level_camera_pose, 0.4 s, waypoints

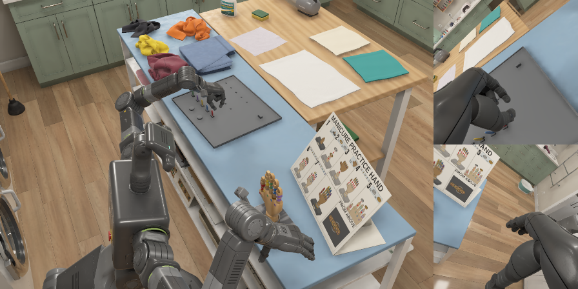R 120 974 633, 0 100 0, 97 0 24, 96, tips 15 -12 123, 21 106 124, 4 106 125, -13 107 122, -28 104 102. L -59 1159 1492, 7 100 4, -87 8 -49, 4, tips 15 -33 124, 16 -61 125, 7 -44 74, -10 -40 66, -21 -39 59. Base. Camera 1296, -4 68 73, 100 5 0
R530743408500600500597500524096t500500500i500500500m500500500r500500500l500500500 L485790623507600504413508451004t500500500i500500500m500500500r500500500l500500500 B500500500

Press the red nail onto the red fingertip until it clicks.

L478804645508600505414509449004m500500501r500500501
